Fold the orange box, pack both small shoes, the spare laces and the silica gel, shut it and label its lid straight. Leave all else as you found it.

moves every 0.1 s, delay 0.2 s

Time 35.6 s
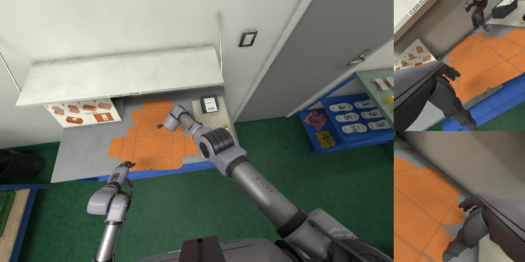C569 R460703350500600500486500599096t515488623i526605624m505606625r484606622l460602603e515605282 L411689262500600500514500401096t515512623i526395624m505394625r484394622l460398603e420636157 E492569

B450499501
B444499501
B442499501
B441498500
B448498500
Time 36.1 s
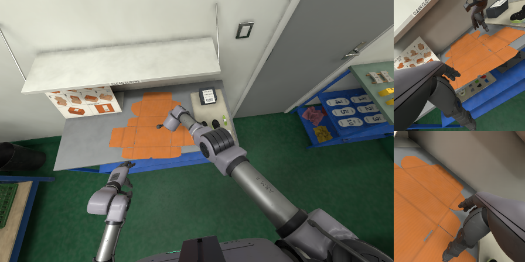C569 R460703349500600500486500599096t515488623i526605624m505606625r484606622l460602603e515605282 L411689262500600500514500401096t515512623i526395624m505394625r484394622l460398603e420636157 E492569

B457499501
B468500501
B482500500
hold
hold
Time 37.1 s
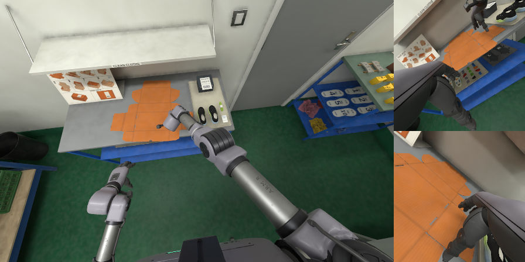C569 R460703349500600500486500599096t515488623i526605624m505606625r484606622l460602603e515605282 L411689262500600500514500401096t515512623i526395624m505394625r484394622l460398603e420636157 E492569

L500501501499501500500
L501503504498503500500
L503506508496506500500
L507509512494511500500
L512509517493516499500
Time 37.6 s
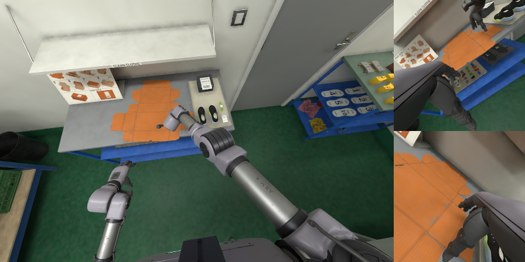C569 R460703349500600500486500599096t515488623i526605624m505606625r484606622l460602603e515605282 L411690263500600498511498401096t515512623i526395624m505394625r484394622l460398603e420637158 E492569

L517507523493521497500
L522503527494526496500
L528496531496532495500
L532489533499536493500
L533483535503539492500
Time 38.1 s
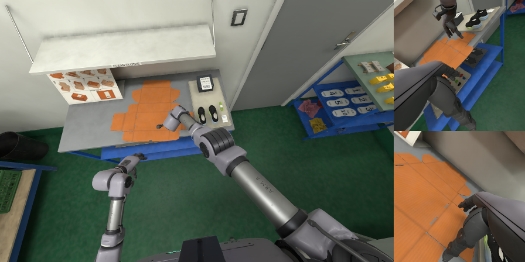C569 R460703349500600500486500599096t515488623i526605624m505606625r484606622l460602603e515605282 L420693274500599486472487405096t515512623i526395624m505394625r484394622l460398603e424647177 E492569

L532478533507539492500
L530474529509536492500
L526474524510532493500
L520478519509526495500
L514483513507519496500
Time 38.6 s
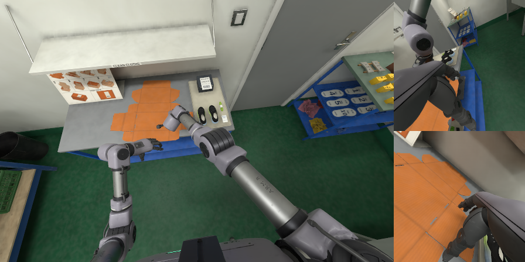C569 R460703349500600500486500599096t515488623i526605624m505606625r484606622l460602603e515605282 L438682292506600494416502446096t515512623i526395624m505394625r484394622l460398603e429652205 E492569

L507490507504510497500
hold
L500500500
L500500500500500500500
hold
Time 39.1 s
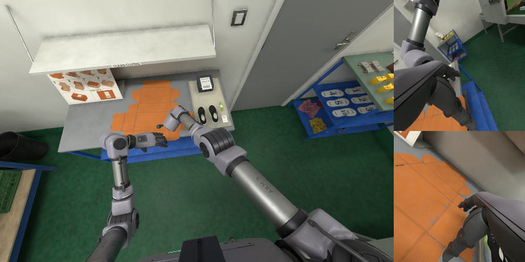C569 R460703349500600500486500599096t515488623i526605624m505606625r484606622l460602603e515605282 L443676297510599501406510469096t515512623i526395624m505394625r484394622l460398603e430651216 E492569

hold
R500501502501501501500
R501502506502502503500
R503504510504503507500
R506505515507504510500
R508506518509506513500
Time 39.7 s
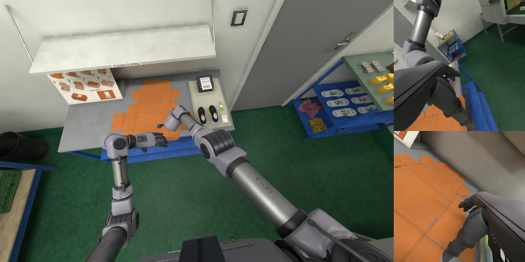C569 R460704351497600502488498599096t515488623i526605624m505606625r484606622l460602603e516607282 L443676297510599501406510469096t515512623i526395624m505394625r484394622l460398603e430651216 E492569

R511507520510507516500
R515507521512506518500
R520506519513505521500
R524503515514504523500
R528499510515501524500
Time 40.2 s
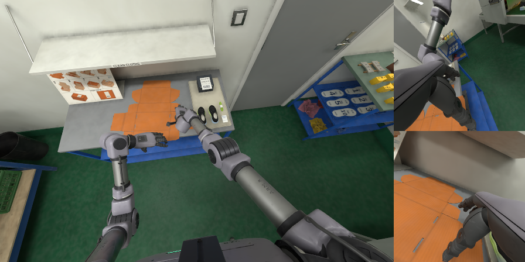C569 R465706362469593522502477597096t515488623i526605624m505606625r484606622l460602603e523618279 L443676297510599501406510469096t515512623i526395624m505394625r484394622l460398603e430651216 E492569

R530493504516497523500e527534475
R530481501519491519500e527532473
R525467497522484512500
R522457494525479505500
R519454487526475499500
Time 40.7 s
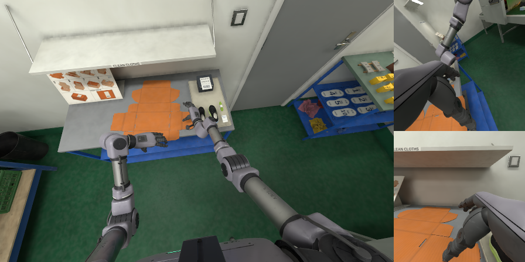C569 R479700367435563542509452587096t515488623i526605624m505606625r484606622l460602603e537635268 L443676297510599501406510469096t515512623i526395624m505394625r484394622l460398603e430651216 E492569

R518457479524473493500
R519466469521472489500
R522476462517471486500
R527484458514472482500
R530491457510475479500
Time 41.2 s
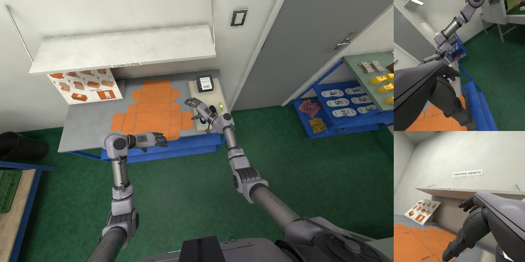C569 R489679355422555530466423553096t515488623i526605624m505606625r484606622l460602603e550645256 L443676297510599501406510469096t515512623i526395624m505394625r484394622l460398603e430651216 E492569

R534497456507477477500
R538501458504480476500
R541501461502482475500
R542501464500486475500
R540499469499489477500
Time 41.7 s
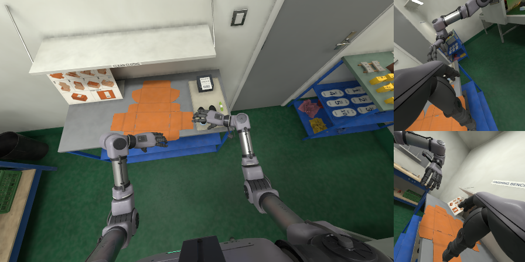C569 R508677331442581509421442519096t515488623i526605624m505606625r484606622l460602603e562650246 L443676297510599501406510469096t515512623i526395624m505394625r484394622l460398603e430651216 E492569

R538498473498492479500
R535497477498494481500
R528496481499496484500
R523496486499497487500
R517497490499498491500
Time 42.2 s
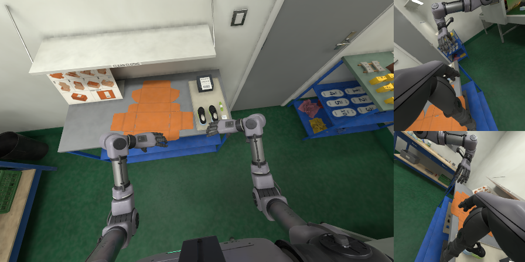C569 R531677315478598500403478505096t515488623i526605624m505606625r484606622l460602603e570651239 L443676297510599501406510469096t515512623i526395624m505394625r484394622l460398603e430651216 E492569

R510497495499499495500
hold
R500499500
hold
hold
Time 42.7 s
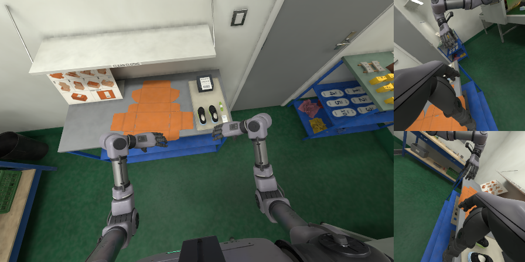C569 R537676311489599498401490503096t515488623i526605624m505606625r484606622l460602603e573651237 L443676297510599501406510469096t515512623i526395624m505394625r484394622l460398603e430651216 E492569

hold
B501500505
B502499516
B504497529
B506496542
B507495553
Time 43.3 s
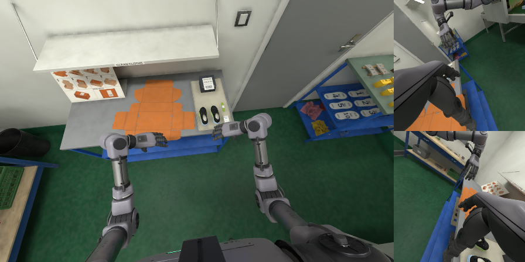C569 R537676311489599498401489503096t515488623i526605624m505606625r484606622l460602603e573651236 L443676297510599501406510469096t515512623i526395624m505394625r484394622l460398603e430651217 E492569

B508494562
B509494568
B509494572
B509494574
B509494573
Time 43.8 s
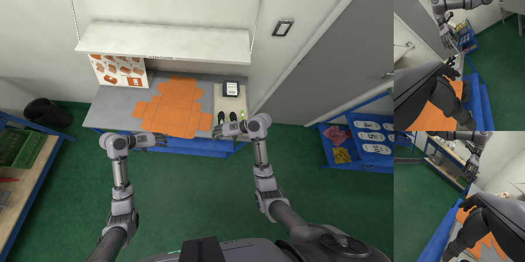C569 R537676311490599498401490503096t515488623i526605624m505606625r484606622l460602603e574651235 L443676297511599502406510469096t515512623i526395624m505394625r484394622l460398603e430651218 E492569

B509494568
B509494564
B507495555
B506496546
B504497534
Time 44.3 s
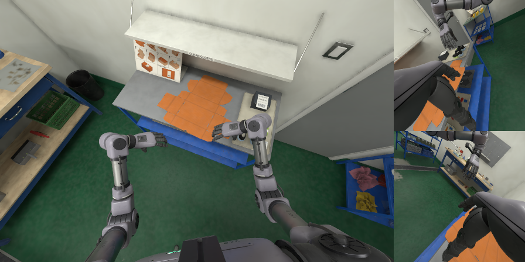C569 R537676311490599498401490503096t515488623i526605624m505606625r484606622l460602603e573651235 L443676297511599502406511469096t515512623i526395624m505394625r484394622l460398603e430651217 E492569

B503498522
hold
hold
hold
hold
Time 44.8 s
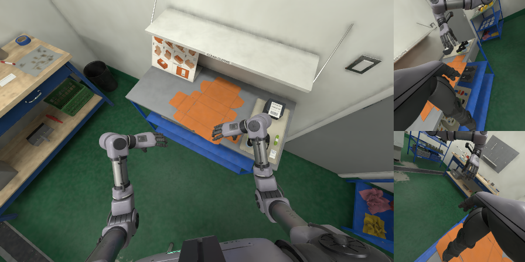C569 R537676311489599498401489503096t515488623i526605624m505606625r484606622l460602603e573651237 L443676297510599502406510469096t515512623i526395624m505394625r484394622l460398603e430651216 E492569

hold
hold
R500504500e500504500 L500504500e500504500
R500511500e500511500 L500511500e500511500
R500518500e500518500 L500518500e500518500
R500523500e499521499 L500523500e501521499
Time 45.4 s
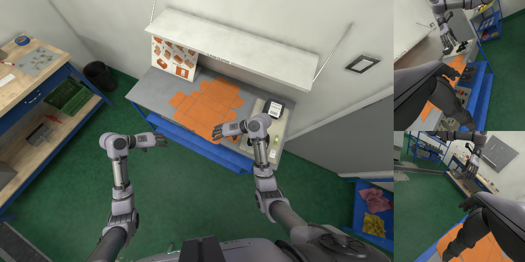C569 R537676311489599498401489503096t515488623i526605624m505606625r484606622l460602603e573651237 L443676297510599502406510469096t515512623i526395624m505394625r484394622l460398603e430651216 E492569

R500525500e499521499 L500526500e501521499
R500524500e499521499 L500524500e501521499
R500521500e500520500 L500521500e500520500
R500519500e500520500 L500519500e500520500
R500520500e500521500 L500520500e500521500
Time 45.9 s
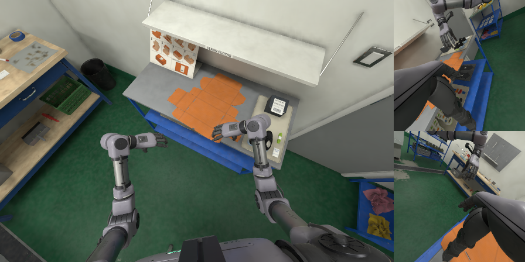C569 R537678311489599498401489503096t515488623i526605624m505606625r484606622l460602603e573651237 L443678297510599501406510469096t515512623i526395624m505394625r484394622l460398603e430651216 E492569

R500521500e500521500 L500520499e500521500
R500520500e500521500 L500520500e500521500
R500518500e500520500 L500518500e499520500
R500514500e501519501 L500514500e499519501
R500507500e501512501 L500507500e499512501
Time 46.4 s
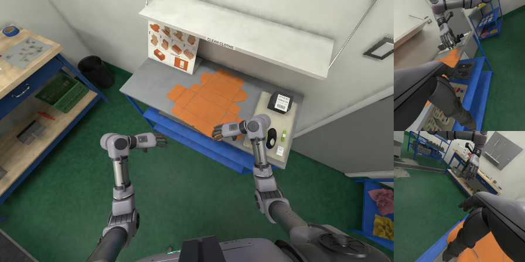C569 R537678311489599498401489503096t515488623i526605624m505606625r484606622l460602603e573651237 L443678297510599501406510469096t515512623i526395624m505394625r484394622l460398603e430651216 E492569

hold
hold
hold
hold
hold
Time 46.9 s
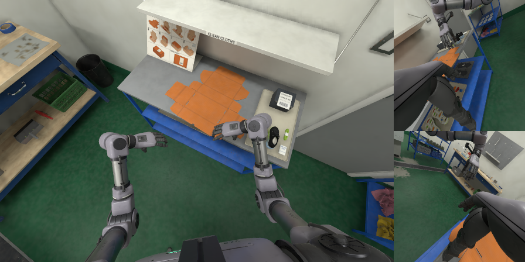C569 R537676311489599498401489503096t515488623i526605624m505606625r484606622l460602603e573651237 L443676297510599501406510469096t515512623i526395624m505394625r484394622l460398603e430651216 E492569

Lm500503500
Lm500520498r501513501l501503502
Lm500547483r503539494l505524506
Li500501500m500556459r505561468l511555493
Lm500540454r504551451l512560464
Lm500516467r501525453l507537452
Ll502511466
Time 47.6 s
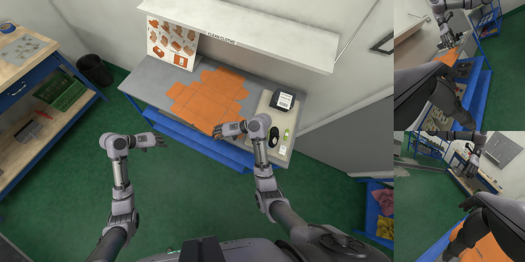C569 R537676311489599498401489503096t515488623i526605624m505606625r484606622l460602603e573651237 L443676297510599501406510469079t515512623i526395625m505441608r487435614l466426609e430651216 E492569

Lm500500496
Lr500500497l500499496
Rm500497500 Ll500499497
Rm500480498r501487501l501497502
Rm500453483r503461494l505476506
Ri500499500m500444459r505439468l511445493
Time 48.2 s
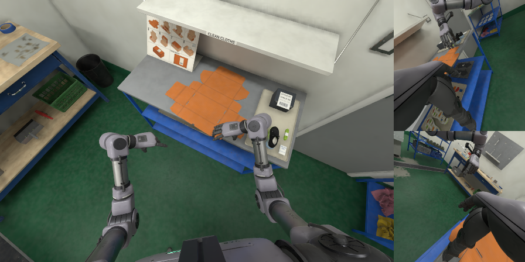C569 R537676311489599498401489503096t515488623i526605624m505606625r484606622l460602603e573651237 L443676297510599501406510469072t515512623i526396624m505456575r489460566l473463560e430651216 E492569

Rm500460454r504449451l512440464
Rm500484467r501475453l507463452
Rl502489466
Rm500500496
Rt500501500i500498501r500500497l500501495 Lt500499500i500502501
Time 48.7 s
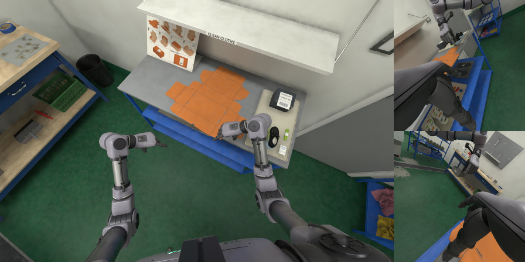C569 R537676311489599498401489503071t515488623i526604625m505544579r489540576l474536574e573651237 L443676297510599501406510469072t515512623i526396624m505456575r489460566l473463560e430651216 E492569

R500502502500502500500t500504501i499492501l500501497 L504502509501497499500t500496501i499508501
R501505504500505500500t500507501i499488501 L510504522502493497500t500493501i499512501
R502508506500507500500t500509501i499488500 L517505535504490496500t500491501i499512500
R502509507501508500500t500510501i499489495 L521507543505488495500t500490501i499511495
R501511508501510500500t500510498i499490491 L523508548506486494500t500490498i499510491
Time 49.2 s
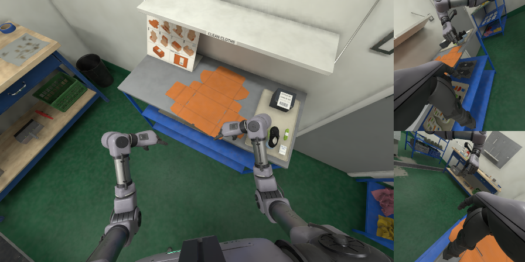C569 R537677312489599498401489507064t515492624i525596626m505544575r489540566l473537560e573651237 L445677302512599503407513464064t515508624i525404626m505456575r489460566l473463560e433651219 E492569

R501512509500511500500t500511492i499490486 L522508548506485495500t500489492i499510486
R501513510500511500500t500511488i499491488 L523508548506485495500t500489488i499509488
R502513511501512499500t500510486i500497493 L524508548507485494500t500490486i500503493
R502514510501513499500t500506495i500500499 L524508549507485494500t500494495i500500499
R501514510501512500500t500509499i499491497m500500498r500500498l500500499 L523508550506485494500t500491499i499509497m500500498r500500498l500500499
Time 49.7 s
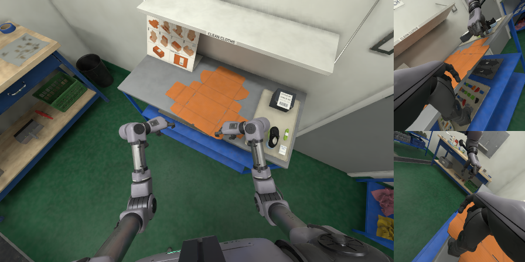C569 R538683316489599501404489525037t515509618i524578612m505544575r489540566l473537560e572652234 L457681327520597516421526444037t515491618i524422612m505456575r489460566l473463560e447649231 E492569

R501512509501511500500t500501498i500498500m500500499r500501500l500501500 L523508550506485495500t500499498i500502500m500500499r500499500l500499500
R501510509501510500500t500501498i500499499r500501500 L524508550507485495500t500499498i500501499r500500501
R501509507501508500500t500499497i500504501m500500501r500500501l500500501 L523508546507485495500t500501497i500496501m500500501r500500501l500500501
R501508506501507499500 L521508543506486495500
R501507505500506499500 L518507537505488496500
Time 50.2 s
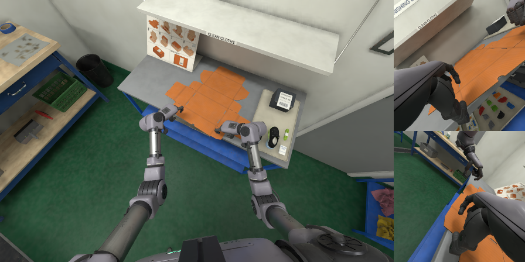C569 R539691322490599504412489547027t515517610i523574609m505544573r489541566l473538559e568653231 L472686358524591534445542428027t515483610i523426609m505456573r489460566l473462559e459640248 E492569

R500505504500505500500 L514505529504491497500
R501503503500504500500 L508503517503494498500
hold
hold
hold
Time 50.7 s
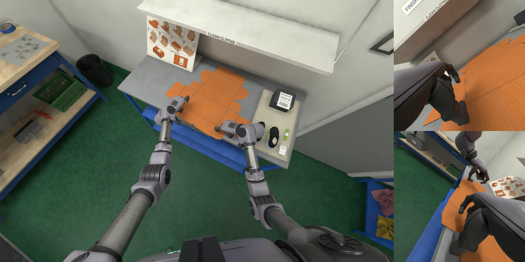C569 R540693325491599505417490555027t516517609i524575609m505544574r489540566l473538560e567653231 L479688373523587544460550423027t516483609i524425609m505456574r489460566l473462560e461632258 E492569

R500502500 L500509501
R499504500 L499517501500501500500
R497509500 L498516500
R496512500 L498512500
R497511500 L500510499
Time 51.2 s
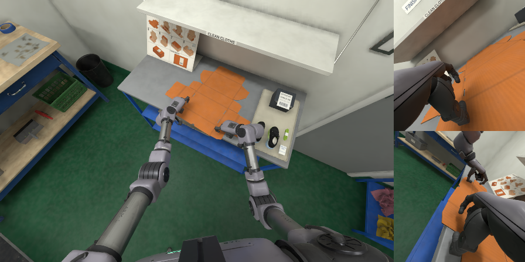C569 R539694324491599505417490555027t516517609i524575609m505544574r489540566l473538560e566653231 L479692374523587544460550423027t516483609i524425609m505456574r489460566l473462560e459630261 E492569

R498508501 L501512497500500500500
R496504503
R494503504 Lt497499499
R493502503
R494501502
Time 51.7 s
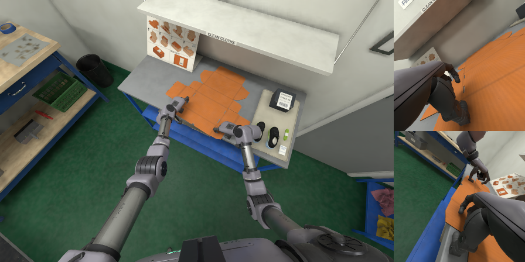C569 R538699325492600505417490555027t516517608i524575609m505544574r489540566l473538560e564653231 L478694375521588542460547421028t517484609i524425609m505456574r489460566l473462560e458626265 E492569

R496497501 Lt497498499
R497493500 Lt497498499
R497488501
R496486502
R495485503501500502500t500502499 Lt498498499
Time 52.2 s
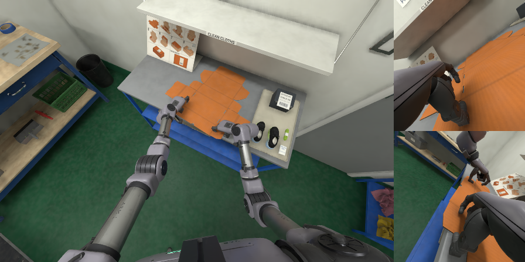C569 R535697327492600505417490555029t515516609i524575609m505544574r489540566l473538560e561653233 L479694376521588542461547421028t516484609i524425609m505456574r489460566l473462560e459626265 E492569

R494484503502500503500 Lt499498499
R492484504503500504500
R490483505503500505500t500503499
R488484507504500507500t500504499 Lt500499500
R485484509505500508500 Lt501500500
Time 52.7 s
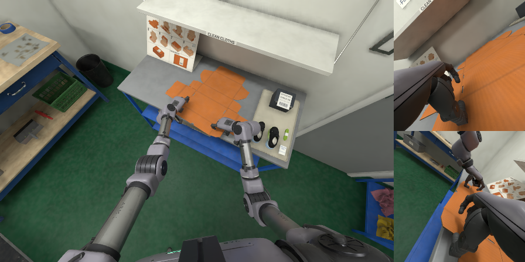C569 R533690328489599508417486554030t515515609i524575609m505544574r489540566l473538560e561653234 L478694376521588542460547421027t514482608i524425609m505456574r489460566l473462560e458626265 E492569

R484487509506500509500t500504499
R482491510506500510500t500504500 Lt503502501
R480495510506500510500t500504500
R479498510506500509500t500502501 Lt504502501
R481505510505500509500 L501510490t504501500
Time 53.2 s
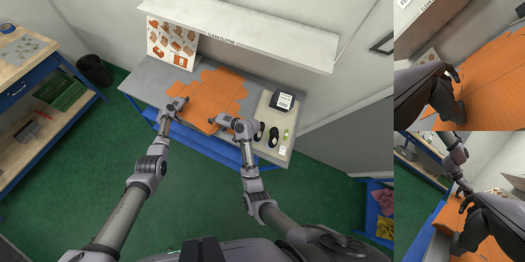C569 R525680334474595518421468552026t516519607i524575609m505544574r489540566l473538560e560653235 L478694376521588543460548422025t513480607i524425609m505456574r489460566l473462560e458626265 E492569

R482506511506500510500t500500501
R483509510505500508500t500499501 Lt503502500
R484513509504500506500
R486516508504500506500t500499500 Lt503501500
R489517506504500506500t500499500
